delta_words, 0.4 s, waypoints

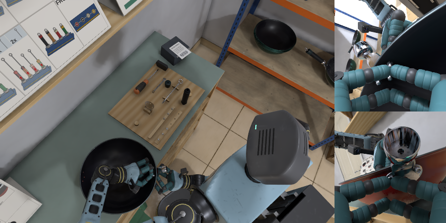R 27 1027 217, -95 -31 1, -9 31 94, 0, tips 19 -7 109, 19 8 109, -19 6 110, -19 -7 114. L 26 1020 242, 84 49 21, -32 78 -54, 0, tips 19 7 109, 19 -7 109, -19 -5 108, -19 5 108. Base. Camera 1090, 8 88 46, 100 -9 0

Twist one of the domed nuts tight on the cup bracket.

R right 0 ccw 1 open 1t500503498i500494496m500498499r500502499 L right 4 up 5 away 3 tipaway 20 cw 8 tipleft 1t500488490i500516486m500515487r500485486 B500501500
